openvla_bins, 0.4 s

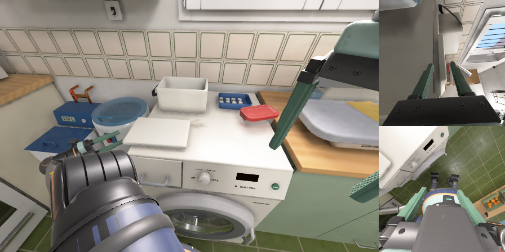R 154 44 174, 0 77 64, 62 50 -60, 80. L -306 51 610, 78 -39 48, 0 -77 -63, 45. Camera 440, 0 -77 -64

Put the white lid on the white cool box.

128 128 128 128 128 128 255 143 130 126 128 127 127 143
